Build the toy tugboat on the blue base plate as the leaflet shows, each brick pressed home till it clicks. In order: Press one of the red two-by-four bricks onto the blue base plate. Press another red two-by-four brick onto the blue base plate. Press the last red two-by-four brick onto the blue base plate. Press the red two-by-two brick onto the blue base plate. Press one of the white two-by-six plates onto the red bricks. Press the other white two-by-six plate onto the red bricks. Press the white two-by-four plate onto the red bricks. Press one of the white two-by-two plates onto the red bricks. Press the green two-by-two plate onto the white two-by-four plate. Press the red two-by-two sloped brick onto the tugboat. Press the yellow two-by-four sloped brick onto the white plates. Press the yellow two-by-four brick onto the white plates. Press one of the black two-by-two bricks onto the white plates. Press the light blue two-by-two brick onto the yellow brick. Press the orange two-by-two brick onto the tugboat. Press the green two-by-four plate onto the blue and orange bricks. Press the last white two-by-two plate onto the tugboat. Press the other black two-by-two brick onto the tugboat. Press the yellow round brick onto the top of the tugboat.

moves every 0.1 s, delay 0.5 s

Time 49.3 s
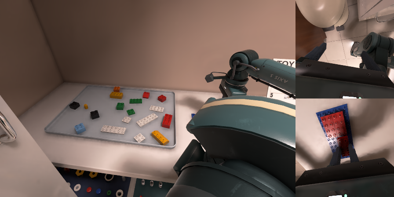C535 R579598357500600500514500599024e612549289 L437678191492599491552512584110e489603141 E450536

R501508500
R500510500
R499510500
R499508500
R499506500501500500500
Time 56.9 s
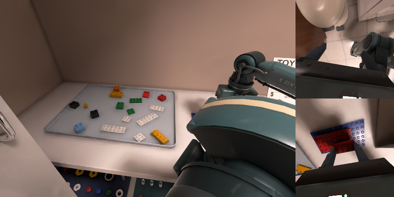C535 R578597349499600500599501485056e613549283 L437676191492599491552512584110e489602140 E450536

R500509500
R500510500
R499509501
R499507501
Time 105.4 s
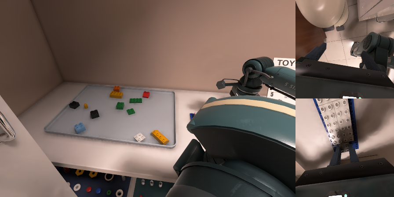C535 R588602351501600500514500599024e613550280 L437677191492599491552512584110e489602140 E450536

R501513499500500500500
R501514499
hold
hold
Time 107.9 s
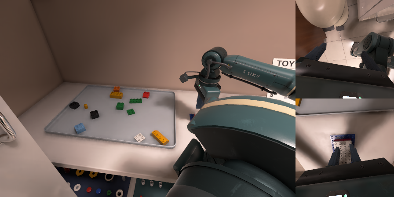C535 R553596357501600501495499600030e607549306 L437677191492599491552512584110e489602140 E450536

R450500509500492501500
R449500509500492500500
R449502510500492500500
R449503510500491501500
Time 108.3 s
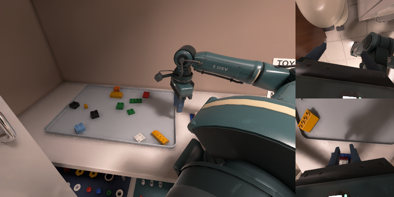C535 R533596361500600500484500599030e596547325 L437677191492599491552512584110e489602140 E450536

R451503509500492501500
R456505508500493500500e459499515
R464507507501494500500e466499510
R480505504501496501500e481498505
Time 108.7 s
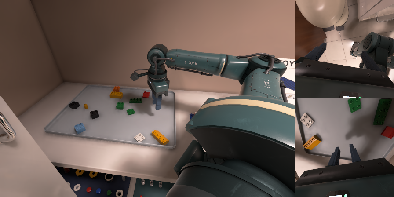C535 R508596365501600500471500596030e579546340 L437677191492599491552512584110e489602140 E450536

hold
R500499500
R500500500
R500502500
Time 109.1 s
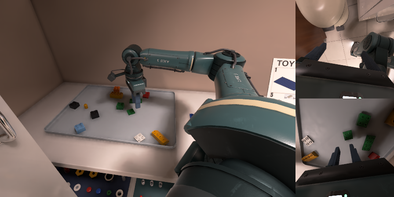C535 R487598369501600499460501592030e560546349 L437677191492599491552512584110e489602140 E450536

R501510501500501500500
R501518501
R500520501500501500500
R500517500500501500500
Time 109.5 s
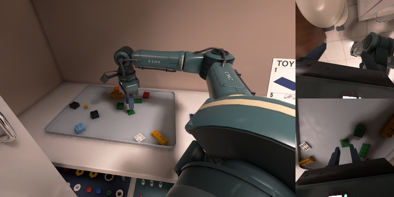C535 R482599370500600500457500590030e555546351 L437677191492599491552512584110e489603140 E450536

R500511500
R500505500
hold
R500500500500500500483
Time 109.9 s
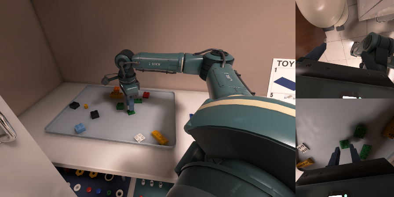C535 R482603370500600500458500591030e555547351 L437677191492599491552512584110e489602140 E450536

hold
hold
hold
hold
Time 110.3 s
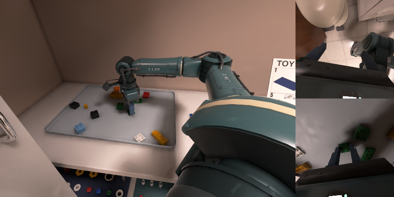C535 R482608370500600500458500591030e555548351 L437677191492599491552512584110e489603140 E450536

hold
R500493500
R503484499
R515476497500504500500
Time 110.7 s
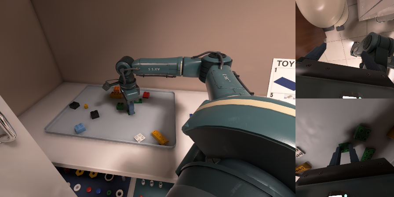C535 R482608370500600500458500591025e555548351 L437677191492599491552512584110e489603140 E450536

R530474494500507500500
R543479492500510500500
R550487490499511500500
R553493489499512500500
R553496489500512499500
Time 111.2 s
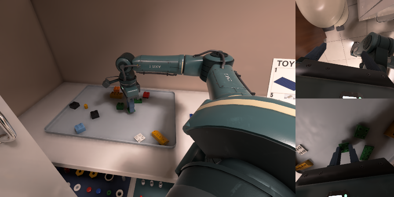C535 R483604370500600500459500591024e555547350 L437677191492599491552512584110e489602140 E450536

R554498489500512499500
R554500489499512499500e541504464
R553501488499512500500e538506460 Le500502499
R553501489500511500500e536506456
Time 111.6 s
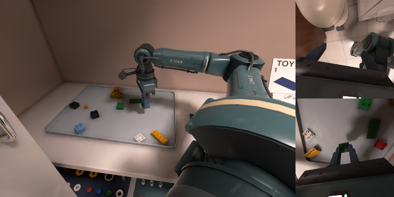C535 R502596366499600500473500596024e571546344 L437677191492599491552512584110e489602140 E450536

R553502489500511499500e531504456
R552505489500512499500e526502456
R547507490500511500500e520503459
R538508493500509500500e514503467
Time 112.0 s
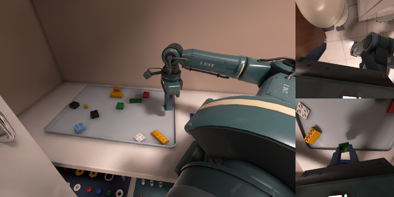C535 R526595362500600500491500600024e591546330 L437677191492599491552512584110e489602140 E450536

R522506496
R508502499
hold
hold
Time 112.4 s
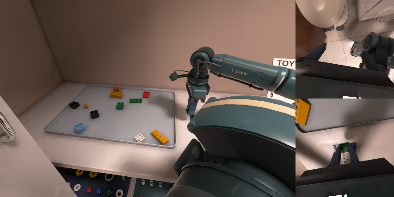C535 R548597357500600500509500600024e605548311 L437677191492599491552512584110e489602140 E450536

R499502499500501500500
R498504497
R498504498
R499503500
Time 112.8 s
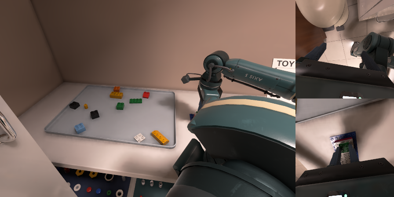C535 R557599356500600500515500599024e609549301 L437677191492599491552512584110e489602140 E450536

R499502500
R499501500
R500501500
R502502501
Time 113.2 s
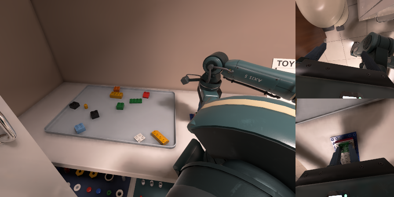C535 R556600355500600500515500599024e609549301 L437677191492599491552512584110e489602140 E450536

R502504501
R501507500
R501510500
R501513500
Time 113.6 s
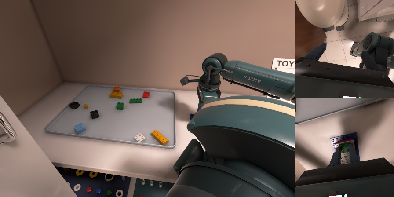C535 R556600355500600500515500599024e609549302 L437677191492599491552512584110e489602140 E450536

R502516500
R502518500
R502515500
hold
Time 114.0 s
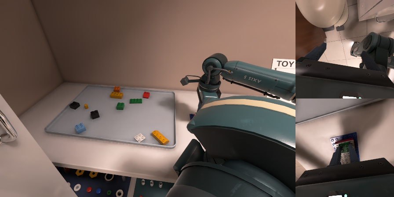C535 R556601355500600501515499599024e609549302 L437677192492599491552512584110e489603141 E450536

hold
R501507500
R500501500499500500510
R499500500499500500506e499502502
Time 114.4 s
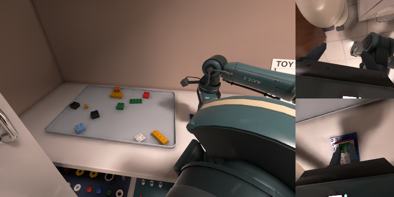C535 R556602356500600501515499599025e609549302 L437678192492599491552512584110e489603141 E450536

Re499503502
hold
R500499500
R500491500
R498484502500499500500
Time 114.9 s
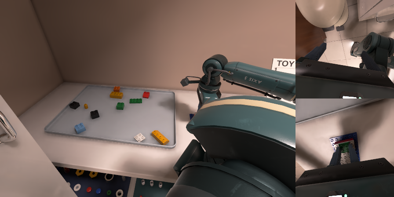C535 R556601355500600501515499599025e609549301 L437677191492599491552512584110e489602140 E450536

R486486513500492500500
R472491525500483500500
R464495532500476500500e476497547
R461497534500473500500e472499546
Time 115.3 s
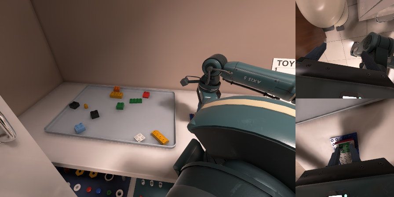C535 R556601355500600500515500599030e609549301 L437677191492599491552512584110e489602140 E450536

R461499535500471500500e468498545
R461500535500471500500
R461501534500472500500
R461501535500472500500
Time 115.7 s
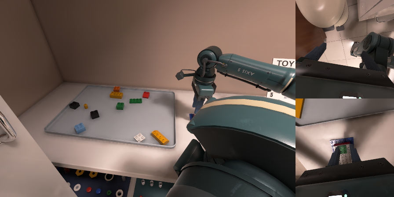C535 R552596359500600500507500600030e605548310 L437677191492599491552512584110e489602140 E450536

R461501535501471501500
R461502535501471501500
R462504535500471500500
R462506534500472500500e453497522 Le499500500
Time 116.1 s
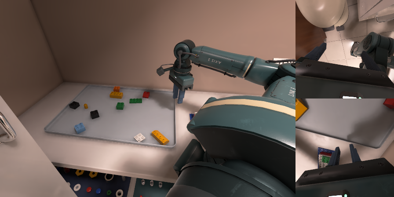C535 R533595375500600499461501592030e592547329 L437677191492599491552512584110e489602140 E450536

R466509530501475500500
R473510524501479501500
R486508514501488500500
R496503505501496500500
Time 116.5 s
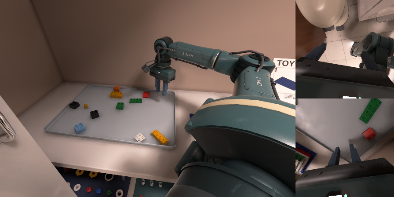C535 R516595390500600500426500568030e574546343 L437677191492599491552512584110e489602140 E450536

hold
hold
hold
hold
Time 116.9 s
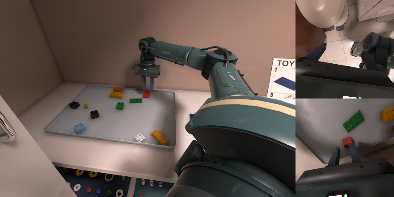C535 R501599403500600499407500536030e555546351 L437677191492599491552512584110e489602140 E450536

hold
R501500500
hold
hold
hold
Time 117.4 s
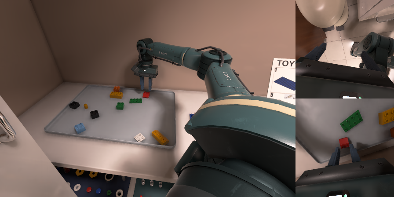C535 R500599404500600500405500533030e553546351 L437677191492599491552512584110e489602140 E450536

R500505501500498500500
R500511501500496500500
R500513500
R500511500500498500500
R500507500
R500504500
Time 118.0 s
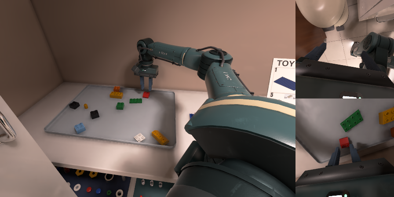C535 R500599404500600500405500533030e554546351 L437677191492599491552512584110e489602140 E450536

hold
hold
R500500500500500500483
hold
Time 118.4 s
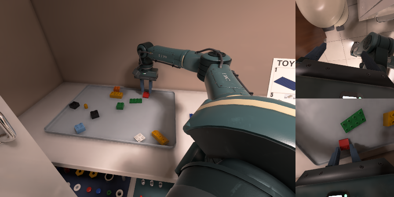C535 R500604404500600500404500529030e553547351 L437677191492599491552512584110e489602140 E450536

hold
hold
hold
hold
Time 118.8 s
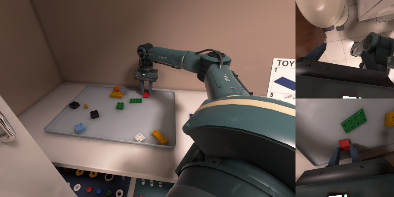C535 R500605404500600500404500528031e553548351 L437677191492599491552512584110e489602140 E450536

R500493500
R501485499500502500500
R505479497500511500500
R511479494500522500500
R515482491500530500500
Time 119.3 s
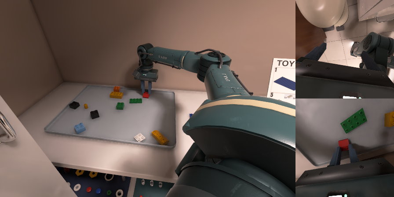C535 R500605404500600500404500528024e553548351 L437677191492599491552512584110e489602140 E450536

R517487489500534500500
R518491488500535500500
R519493488500535500500
R520494488500535500500
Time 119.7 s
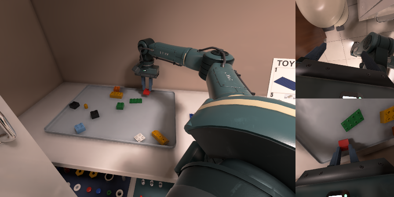C535 R502598403500600500408500539024e555546351 L437677191492599491552512584110e489602140 E450536

R520496488500535500500
R520497487500536500500
R520498487500536500500
R520498487500536499500
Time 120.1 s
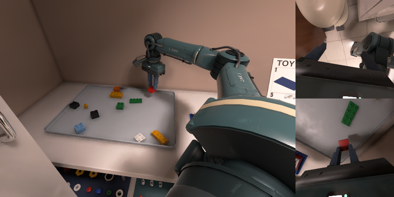C535 R509593398500600500438500579024e563545348 L437677191492599491552512584110e489602140 E450536

R520499487499536499500
R520499488500535500500
R520499488500535500500
R520499487500535500500
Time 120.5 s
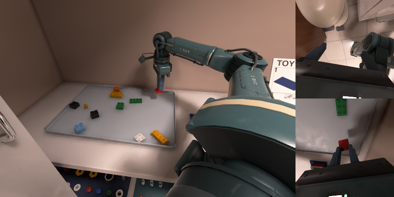C535 R518591393500600501486499599024e573545344 L437677191492599491552512584110e489602140 E450536

R520500487500535500500
R520500488500536500500e517504485 Le500500500
R520500488500536500500
R520500487500535500500
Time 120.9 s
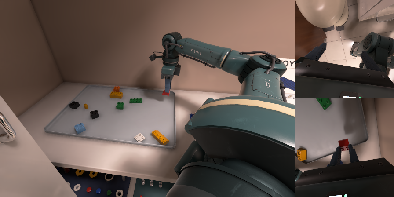C535 R527591388500600500538500592024e581546338 L437677191492599491552512584110e489602140 E450536

R520500487500535499500
R520500487500536499500
R520500488500535500500e513503483
R520500488500535500500e513504483
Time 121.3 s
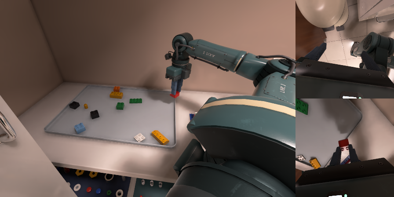C535 R535590382499600500580500560024e589546332 L437677191492599491552512584110e489602140 E450536

R520500488500536500500e512505482 Le503501502
R520500487500535499500e511504483
R520500487500535499500
R520500487500535500500
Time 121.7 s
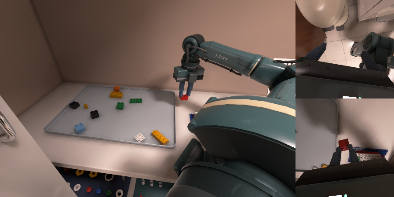C535 R544591377500600500599500511024e596547325 L437677191492599491552512584110e489602140 E450536

R520500487500535500500
R521500488500536500500e510494480
R520501488500536500500
R520501487500535500500
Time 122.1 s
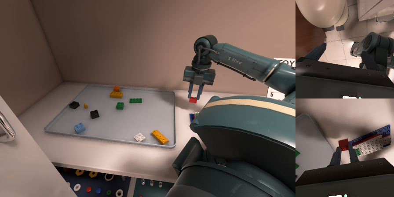C535 R553590371500600500591500460024e601549317 L437677191492599491552512584110e489602141 E450536

R520501487500535500500
R520501487500535499500e507501479
R521501487500534499500e506502480
R525503484499527500500e507502473
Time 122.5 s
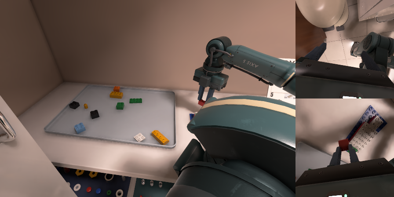C535 R562591366500600500558500419024e606548308 L437677191492599491552512584110e489603141 E450536

R531505480499519500500e507502468
R532509480500510500500e506504465
R529512482e504506468
R518508489
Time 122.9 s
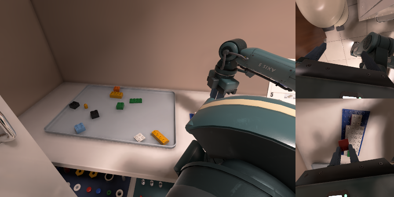C535 R571591360500600500509500400024e610547298 L437677191492599491552512584110e489602141 E450536

hold
hold
hold
R500502500501500501500
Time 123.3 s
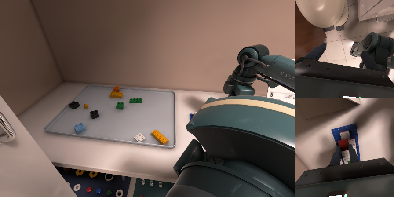C535 R584594352500600500485500401024e613549285 L437677191492599491552512584110e489603141 E450536

R499504500
R499504500
R500503500
R499501501
